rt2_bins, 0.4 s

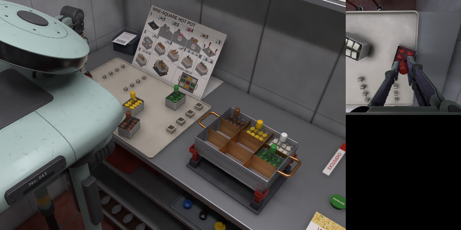R 564 478 92, 0 0 -100, 1 100 0, 18. Base. Camera -165 -603 945, 59 45 -66, 64 -77 4

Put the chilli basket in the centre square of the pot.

0 128 128 136 128 128 128 233 128 128 128
